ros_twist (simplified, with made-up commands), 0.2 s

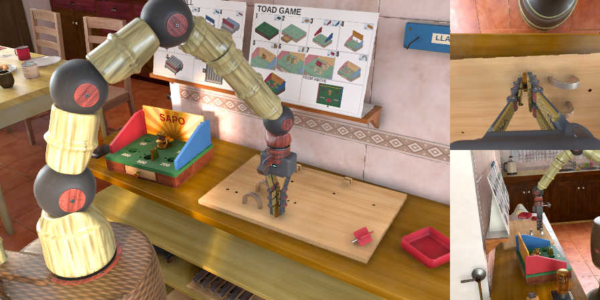R 434 -394 43, 0 0 -100, 32 95 0, 8. Base. Camera -697 -598 829, 85 27 -46, 27 -96 -6

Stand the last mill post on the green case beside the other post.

twist: {linear: {x: 0.004, y: 0.000, z: 0.047}, angular: {x: 0.00, y: 0.00, z: 0.00}}
gripper: {position: 0.000}
cmd_vel: {linear: {x: 0.000, y: 0.000}, angular: {z: 0.00}}
